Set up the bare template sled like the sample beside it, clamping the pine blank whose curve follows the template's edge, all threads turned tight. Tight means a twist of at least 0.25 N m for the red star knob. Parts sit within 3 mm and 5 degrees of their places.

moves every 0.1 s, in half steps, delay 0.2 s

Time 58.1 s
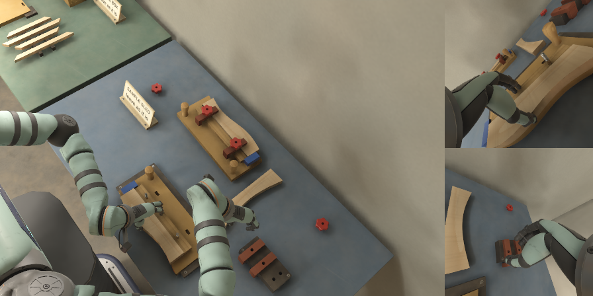C559 R529774355500600500600500490034t513516605i518563605m503563605e508715283 L465799367509599508425512435059t513497604i517425605m503425605e405749412

R509500489500516500500t500495500i500505501m500505500 L494480499496500505500
R525504474500534500500 L491460496491500511500e504490511
R541508457500550500500i500504500 L495440498490500513500e509484510
R553512445500564500500 L498422505491500511500t501502500e507484514
R555518439498570499500 L495414537e495476535
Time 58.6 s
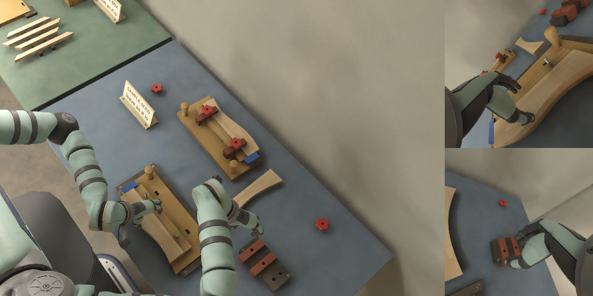C559 R533775351499600500596501473042t513512605i518567606m503567606e508715284 L464794366504600504424505435055t511493604i517425605m503425605e405749413

R552526442499568497500 L492418573499502502500t502503500
R538538458499552497500 L488434602t501502500
R525550474498534499500 L486452616500502500500
R510546487498516499500 L488464606
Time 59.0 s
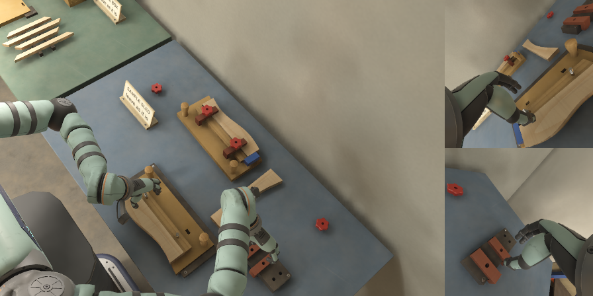C559 R546781338500600500571501430044t513511605i518567605m503568606e507716285 L464776377500600500424500436057t512495604i517425605m503425605e404743421

R500534496501504498500 L490470587
R496516498 L492478562
L494484543
L495490522
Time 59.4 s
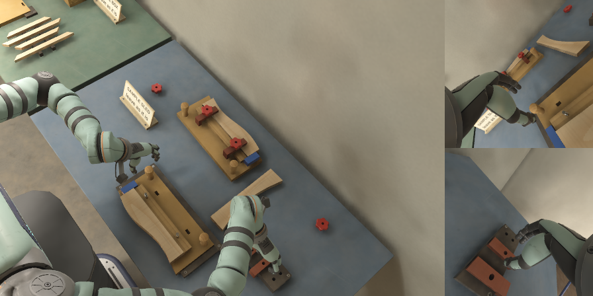C559 R548790336500600500563500422044t513511605i518567605m503568606e506722289 L462769399500600500423500436058t513496604i517425605m503425605e392735436

hold
L498498499500502500500
hold
R498496499
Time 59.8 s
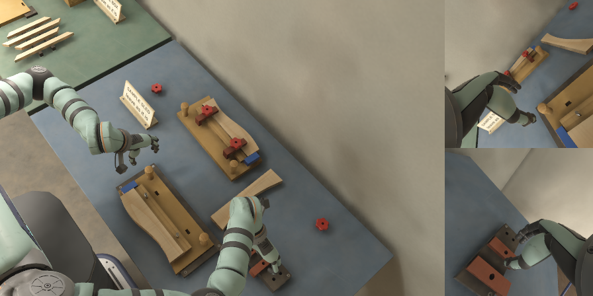C559 R548790336500600500563500422044t513511605i518567605m503568606e506722289 L461768403500600500423500437058t513496604i517425605m503425605e389733439

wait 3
R497496501
R497496503
hold
hold
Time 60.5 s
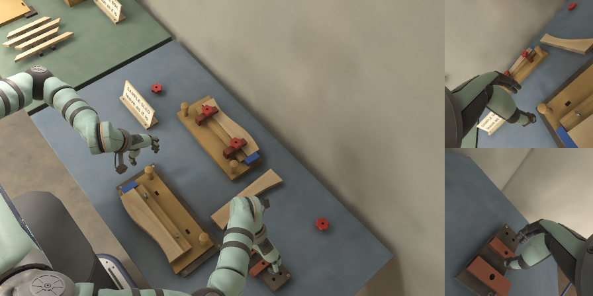C559 R548790336500600500563500422044t513511605i518567605m503568606e506722289 L461768403500600500423500437058t513496604i517425605m503425605e388733439

R496496498
hold
R496500498t500506500i500495500m500495500
R496508498
R496516498t500506500i500495500m500495500
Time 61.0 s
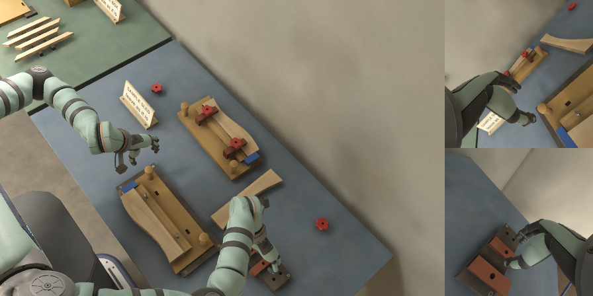C559 R548790336500600500563500422044t513511605i518567605m503568606e506722289 L461768403500600500423500437058t513496604i517425605m503425605e389733439

R496520498t500505500i500495500m500494500
R498520499t500505500i500495500m500494500
R498520499t500505500i500495500m500494500
R496518500t500505500i500495500m500494500
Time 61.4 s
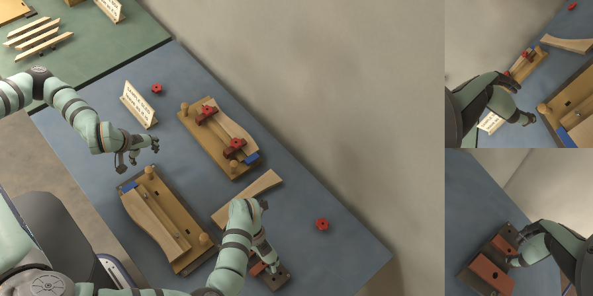C559 R548794336500600500563500422032t513517605i518562605m503562606e505724289 L461768403500600500423500437058t513496604i517425605m503425605e389733439

R496512498t500505500i500495500m500494500
R498506499500502500500t500505500i500495500m500494500
R497502501t500500499i500495500m500499499
Rt500505499i499498500m500498499
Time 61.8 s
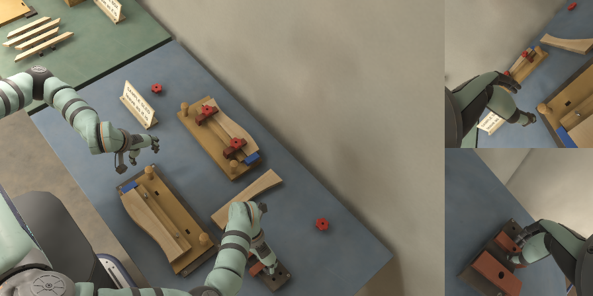C559 R548799336500600500563500422020t513522605i518556605m503555606e504727291 L461768403500600500423500437058t513496604i517425605m503425605e389733439

Rt501513496i499494498m500495498
Rt501520494i499490496m501493498
Rt502521493i500489496m501492497
hold
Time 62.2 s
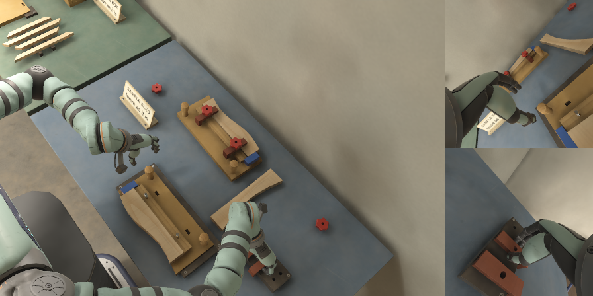C559 R548799336500600500562500422018t513523605i517553605m503553606e504727291 L461768403500600500423500437058t513496604i517425605m503425605e388733439

hold
Ri499489496
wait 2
R498478499
R498458499
R496436498500498500500
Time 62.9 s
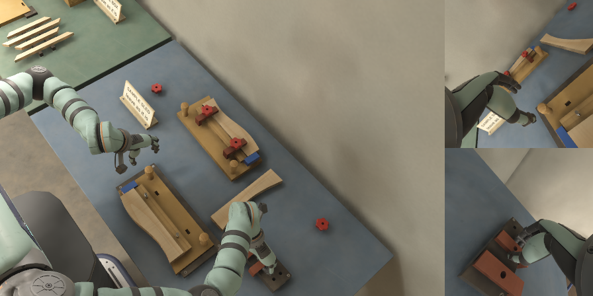C559 R548799336500600500562500422017t513524604i518553605m504553606e504727291 L461768403500600500423500437058t513496604i517425605m503425605e388733439

R494418499500494500500
R483402504500478500500e517442470
R470398509500460500500
R456428511499440502500
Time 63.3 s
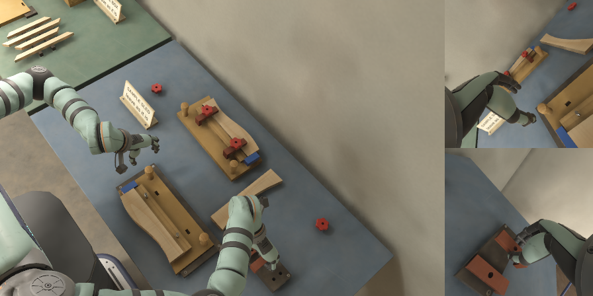C559 R547787336500600500564500423017t513524604i518553605m504553606e506720287 L461768403500600500423500437058t513496604i517425605m503425605e389733439

R445466515499424502500
R443488516500418500500
R443496516500416500500
R443498516499416502500
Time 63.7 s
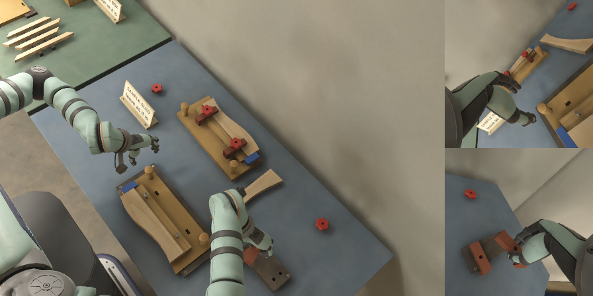C559 R539772339500600500590500457017t513524604i518553605m504553606e508711276 L461768403500600500423500437058t513496604i517425605m503425605e389733439

R442498518499416502500
R440498517502416501500
R440496517502416501500
R442496518500416500500
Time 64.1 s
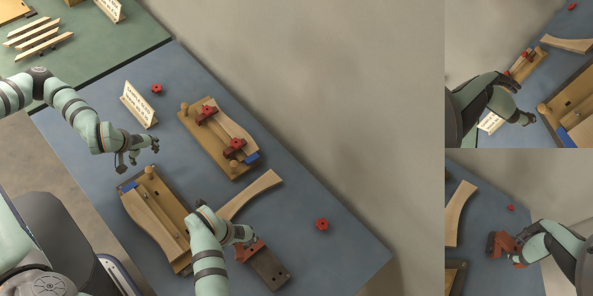C559 R526772342500600499598501520017t513524604i518553605m504553606e505711265 L461768403500600500423500437058t513496604i517425605m503425605e389733439

R442498518499418502500
R442498518501418503500e497478488
R442498518501416503500
R442498518501416503500
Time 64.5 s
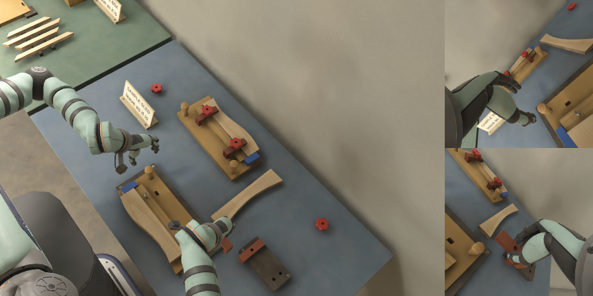C559 R514772346500600499568501574017t513524604i518553605m504553606e503708257 L461768403500600500423500437058t513496604i517425605m503425605e389733439

R442498518501416503500
R442496518500416500500
R442498518500416500500
R441506520499416502500
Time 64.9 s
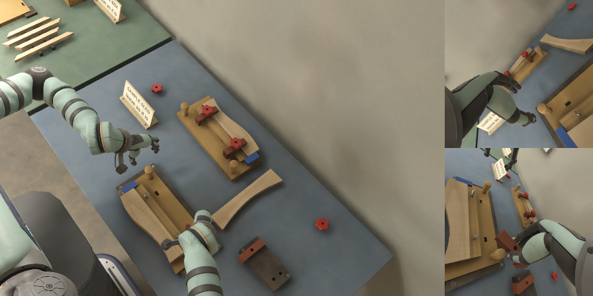C559 R501772350500600498511502599017t513524604i518553605m504553606e504704258 L461768403500600500423500437058t513496604i517425605m503425605e389733439

R444516519501420503500
R457540514501440503500
R472560509500462500500
R485556504500480500500
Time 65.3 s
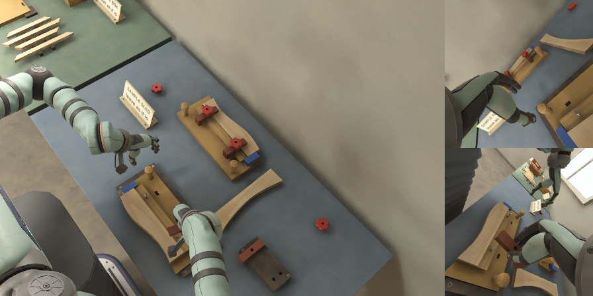C559 R489774354501600498450502587017t513524604i518553605m504553606e506706267 L461768403500600500423500437058t513496604i517425605m503425605e389733439

R494542499
R496526498
R498512499
hold
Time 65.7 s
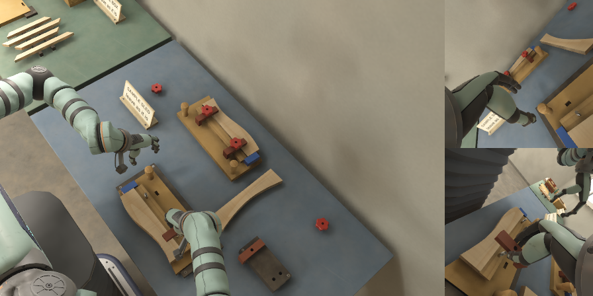C559 R485786355500600499435501576017t513524604i518553605m504553606e506716272 L461768403500600500423500437058t513496604i517425605m503425605e389733439

R498500499
hold
hold
hold
